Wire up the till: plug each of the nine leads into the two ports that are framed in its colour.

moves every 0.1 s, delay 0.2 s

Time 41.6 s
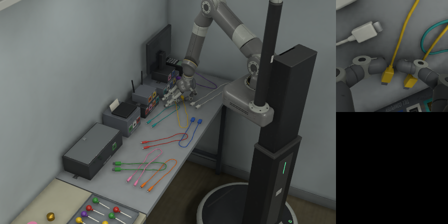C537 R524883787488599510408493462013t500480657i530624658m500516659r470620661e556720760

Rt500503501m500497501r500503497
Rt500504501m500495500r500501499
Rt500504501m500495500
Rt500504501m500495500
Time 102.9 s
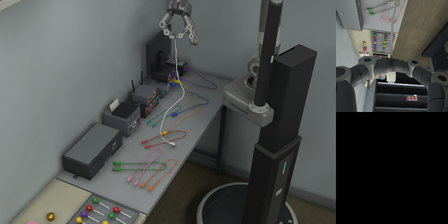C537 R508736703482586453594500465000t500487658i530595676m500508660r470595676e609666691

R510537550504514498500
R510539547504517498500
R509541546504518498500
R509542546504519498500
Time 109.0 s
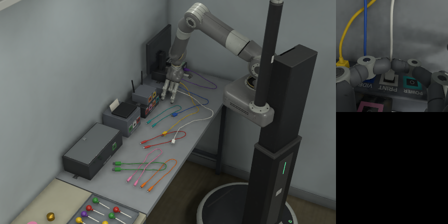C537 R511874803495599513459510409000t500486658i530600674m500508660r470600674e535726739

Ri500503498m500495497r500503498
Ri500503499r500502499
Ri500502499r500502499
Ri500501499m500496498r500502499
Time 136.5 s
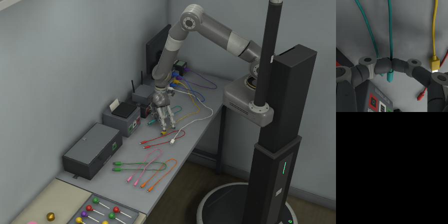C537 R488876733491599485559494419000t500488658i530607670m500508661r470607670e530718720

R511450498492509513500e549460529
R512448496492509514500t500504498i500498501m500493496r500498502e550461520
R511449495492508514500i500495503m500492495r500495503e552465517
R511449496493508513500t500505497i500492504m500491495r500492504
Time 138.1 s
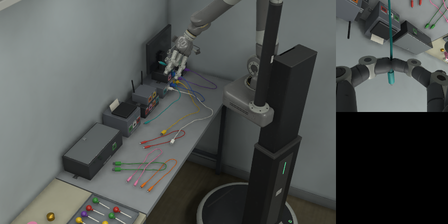C537 R501784726444581485518495402000t500488659i530595676m500507661r470594676e605666694

R514511527499513500500
R516528534500514500500
R517539535500513500500t500505497m500491495
R515543534500513500500t500506496m500490494
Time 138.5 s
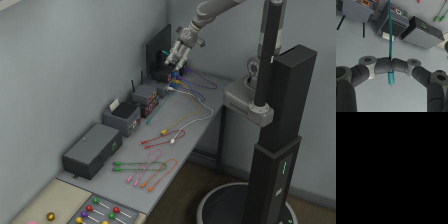C537 R507778733443582495501494400000t500488659i530595676m500507661r470594676e612666687

R512542529501511500500
R510540525501509500500
R509538522501508500500
R508536520500507499500
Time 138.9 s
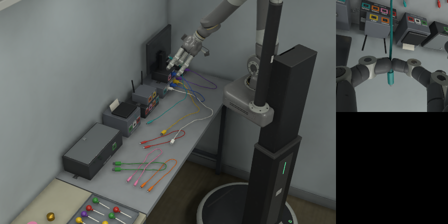C537 R513796748442582505483494402000t500488659i530595676m500507661r470594676e603667699

R507534519500507500500
R507537520501507500500
R507543523501507498500
R505547526500507496500
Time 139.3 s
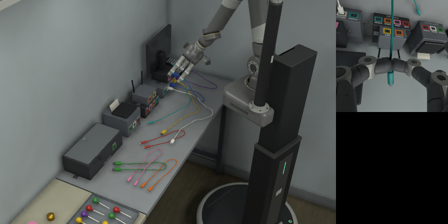C537 R516812757444582511472493404000t500488659i530595676m500507661r470594676e593671714

R503551527499506494500
R501552526499504492500
R498552525498503490500
R496552525497503489500
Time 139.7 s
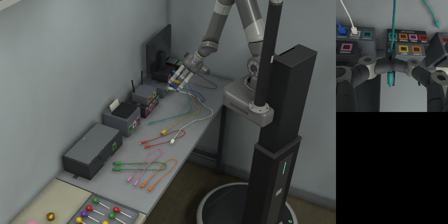C537 R519832768450585516462495408000t500488659i530595676m500507661r470594676e578681731

R496553525497503488500
R496550524497502488500
R497544521498502490500
R498535517498502492500
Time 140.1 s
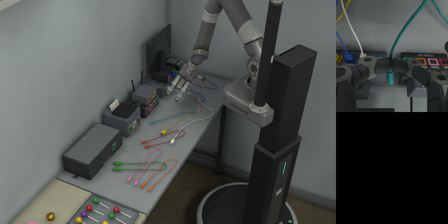C537 R519856779465593513458497409000t500488659i530595676m500507661r470594676e565698747

R498524511498501494500
R499514508499501497500
Rt500505497i500499500m500491495
R499500500t500504498i500501500m500494496r500501500
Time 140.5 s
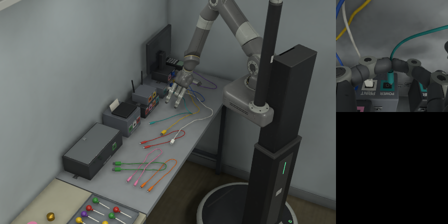C537 R518872786478597510455499411000t500488659i530595676m500507661r470594676e565713762

Rt500503498i500505498m500495497r500505498
Ri500508496r500508496
Ri500508496r500508496
R500500500i500507496r500507496
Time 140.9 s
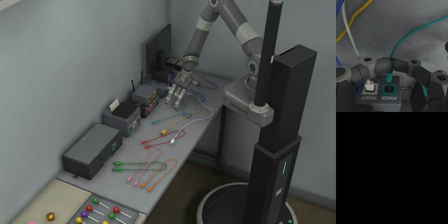C537 R518874787478597510455499411000t500487659i530597676m500507661r470596676e565715763

hold
Ri500503498r500503498
R499500500r500502499
R497500501500499499500
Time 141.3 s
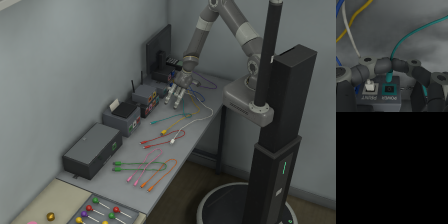C537 R518874787478597510455499411000t500487659i530605671m500507661r470605671e565715762

R495500503
R493500504499498498500
R491500504499497498500
R491500505499498498500
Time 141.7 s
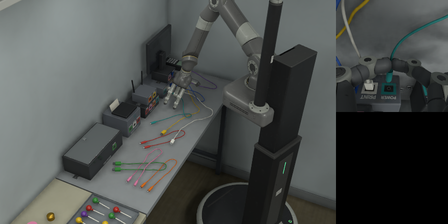C537 R517874788479597510456500410000t500487659i530607670m500507661r470607670e566716764

R491500505500498498500
R491500504500498498500
R493499504
R494499503499499499500
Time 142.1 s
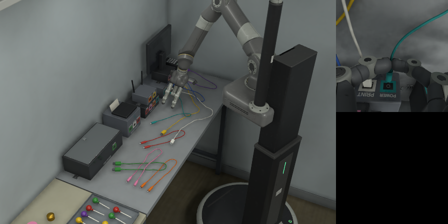C537 R513874790482598508459500409000t500487659i530607670m500507661r470607670e570720768

R495500502
R495500502500500500500
R496500502
R497500502
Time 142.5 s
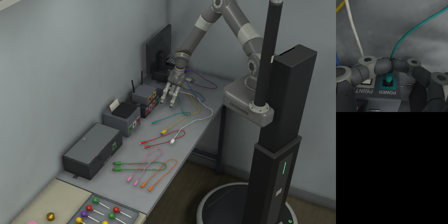C537 R510874791484598507461500408000t500487659i530607670m500507661r470607670e571722770

hold
Rt500504498i500499500m500494496
R498500500i500497502m500493496r500497502
Rt500505497i500494503m500492495r500494504
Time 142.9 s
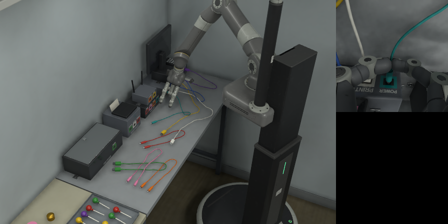C537 R509874792484598507460500408000t500487659i530607670m500507661r470607670e571723770

Ri500493504m500491495r500492504
Rt500506496i500493504m500491494
R498499501t500505497i500495503m500491495r500495502
R497499501499500498500i500496502m500492495r500496502
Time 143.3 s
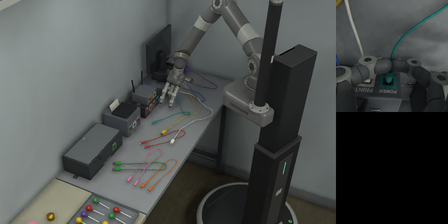C537 R509874791484598507460500408000t500487659i530601673m500507661r470602673e570723770

R495499502499500497500t500504498i500499500m500493496r500498501
R492499502499501498500i500501499r500501500
R491499502i500504498m500494496r500504498
R491499503500500500500i500505498r500505498
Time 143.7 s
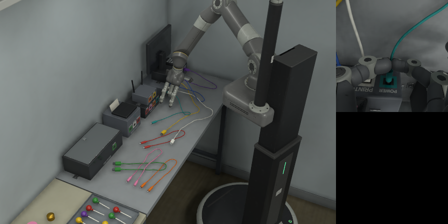C537 R508874792486599506460500408000t500488659i530596676m500507661r470596675e570724771

R492499503i500505497r500505497
Rt500503498i500505498m500494497r500505498
Ri500504498r500504498
Ri500503498r500503498
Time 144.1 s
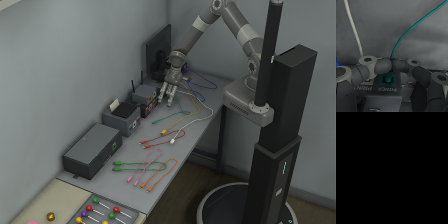C537 R507874792488599506459500409000t500488659i530601673m500508661r470601673e570725771

Ri500502499
R495499503i500502499r500502499
R495498504i500502499r500502499
R496498503
R498499501
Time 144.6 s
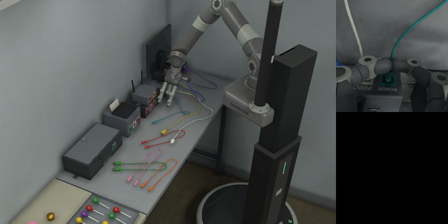C537 R507874792488599506459500409000t500488658i530606670m500507661r470606671e570725771

R499500500
R500500500
Rt500502498i500502498m500496497r500502498
R500500501t500499499i500509494m500501498r500509494
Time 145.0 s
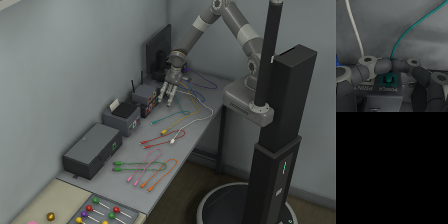C537 R507874792487599506459500409000t500488658i530607670m500507661r470607670e570725771

Rt500496499i500514490m500506499r500514490
Rt500495500i500513490m500508500r500513490
R500500500500500499500i500509492r500510492
Rm500503500
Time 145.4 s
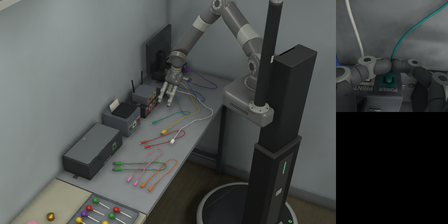C537 R507874792487599506460500408000t500486658i530615664m500509660r470615665e570725771

Ri500503498
hold
hold
hold
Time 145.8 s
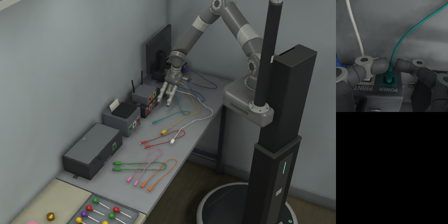C537 R507874792488599506460500409009t500483658i530625657m500515660r470625656e570725771

hold
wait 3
R501497499
R502493499
R504485497500499500500
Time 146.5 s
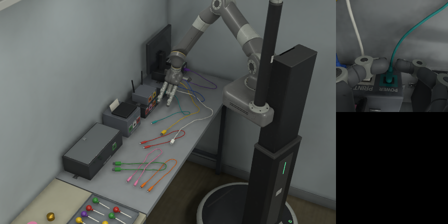C537 R507874792488599506460500408009t500483658i530625657m500515660r470625656e570725771

R505478492500498500500t500496500m500504500
R502473483499494501500t500493500m500507500
R498474473499489500500m500507500
R492482462499483500500
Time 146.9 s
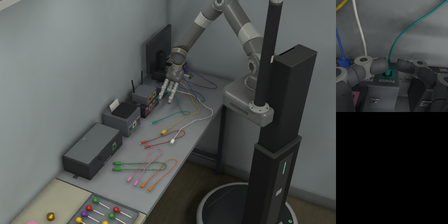C537 R509866790487599506462500407013t500481658i530625657m500517660r470625656e572719769

R485492451498478500500t500498500
R481502445497475500500
R481508442497473500500e485511500
R480512442498473500500e481516500
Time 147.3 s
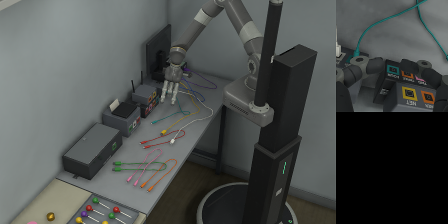C537 R504860771486599500490498401024t500476658i530625657m500523660r470625656e574712766

R480515445498474500500e476519497
R480520451498477499500
R481521459498480499500
R485518473498486500500
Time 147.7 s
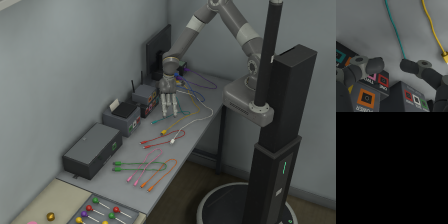C537 R495866747488599491530495405024t500476658i530625657m500523660r470625656e565718764

R490513485499492500500
R495506494
R498502497500499500500
R500500500
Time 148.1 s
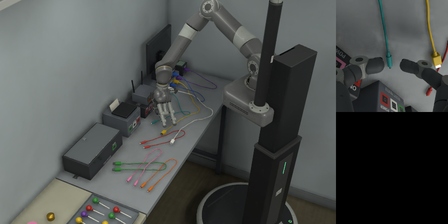C537 R489873736491599488547493412024t500476658i530625657m500523660r470625656e555728763

hold
hold
hold
R500503501t500505500m500495500
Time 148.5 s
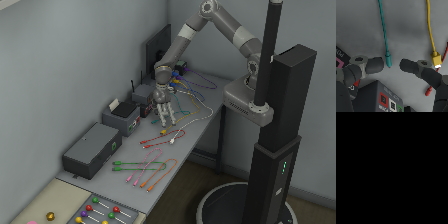C537 R489873736491599488547493412024t500476658i530625657m500523660r470625656e555728763

R501508504499500501500
R502514506m500495500
R502517506t500501499i500499501m500498498r500499501
R501516503500499500500t500501500i500499500m500499500r500499500
R500512502t500500499m500498499r500499501
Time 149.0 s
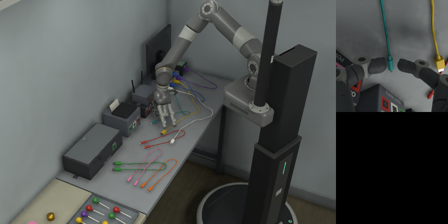C537 R489877737491599487547493412015t500480658i530625657m500518660r470625656e555731764

R500509501t500501499i500498502m500495498r500496503
R500506500t500501500i500504497m500499500r500501500
Rt500502499i500503497m500498499r500498502
Rt500500501i500504496m500502502r500503498
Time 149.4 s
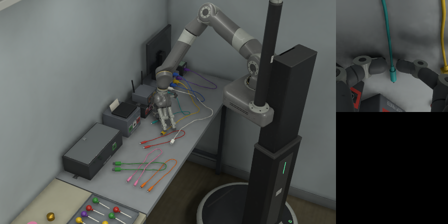C537 R490882738491599487548493413012t500480657i530620661m500515659r470624658e553736765

Ri500504496
Rt500504501i500505496m500497501
Rm500495500
Rt500505501m500495500
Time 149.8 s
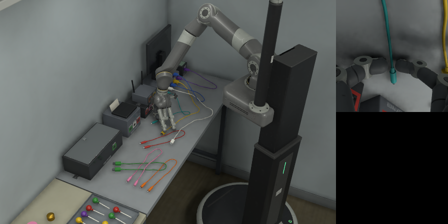C537 R489883738491599487548493413011t500481657i530620661m500516660r470624658e553736765

Rt500504500m500495500
Rt500504500m500495500
Rt500504500m500495500
R500498500t500504500m500495500
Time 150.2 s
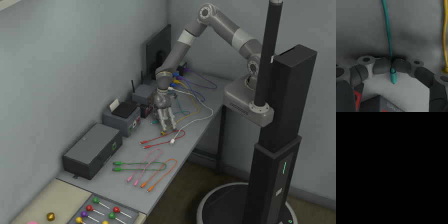C537 R489883738491599487548493413001t500486658i530625657m500510660r470623658e553736765

R500493500t500504500m500494499
R500488500t500502498i500499501m500496497r500501499
R501486500t500504497i500495504m500492495r500497502
R501490500i500493506m500494496r500494505
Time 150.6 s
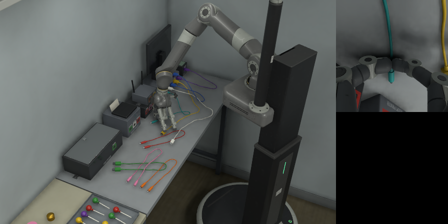C537 R489882738491599487548493412000t500488659i530625657m500508662r470623658e553735765

Ri500493506r500495504
R499499500i500492506r500498501
Ri500495504
Ri500497502r500502498
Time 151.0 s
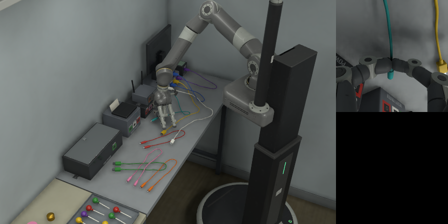C537 R490878738491599487548493412000t500488659i530619662m500508662r470615665e555732765

Ri500497502r500504497
R502497501499502501500
R506493503499505503500i500497502
R511486509498510507500i500497502
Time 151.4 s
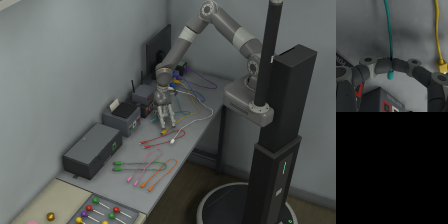C537 R490877738491599487548493412000t500488659i530613667m500508662r470610669e555732765

R515479514497516511500
R516479516497519512500i500498501m500493496r500503498
R514485514498517509500i500497501m500492496r500502499
R511491511499515506500t500505497i500496502m500492495r500500499
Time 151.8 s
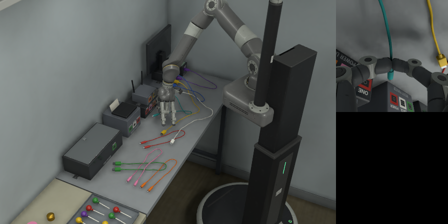C537 R493872742479597487534495406000t500488659i530610669m500508662r470612668e562723765

R509493511500514506500i500493504m500491495r500497502
R508493514500515506500i500492504m500490494r500494504
R509497520501520504500t500506496i500492504r500492505
R513505525502524501500i500494503r500494504
